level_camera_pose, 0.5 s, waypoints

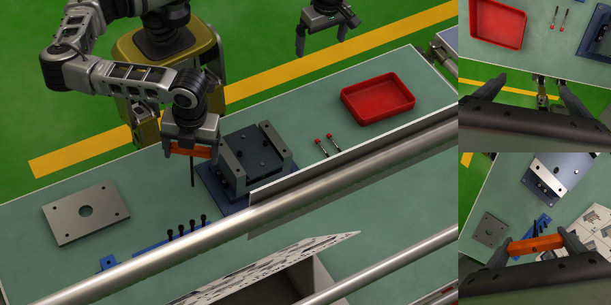R -57 1205 905, 0 100 0, 98 0 -18, 89. L 250 1243 1281, 0 100 0, -88 0 -47, 110. Base. Camera 2374, 2 80 60, 100 -2 0
R486801476500600500598500482089 L562811570500600500412500453110 B500500500

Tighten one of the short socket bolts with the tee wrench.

R511798499500600500571500571079
